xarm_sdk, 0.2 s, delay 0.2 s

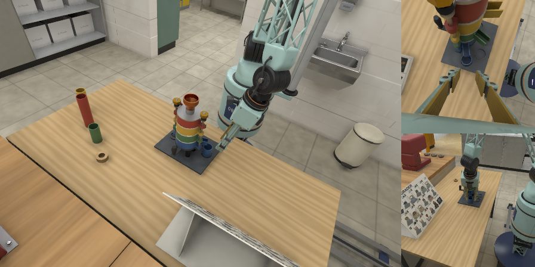R 499 99 110, 5 -26 -96, -98 -19 0, 51. Base. Camera 1129 304 774, -64 -32 -70, -54 83 11
arm.set_servo_cartesian([498.8, 99.3, 110.0, -180.0, -15.6, -79.1])
arm.set_gripper_position(246)
base.move(0.0, 0.0, 0.0)

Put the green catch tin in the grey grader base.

arm.set_servo_cartesian([498.7, 99.3, 109.9, -180.0, -15.5, -79.2])
base.move(-1.3, 34.0, 0.0)
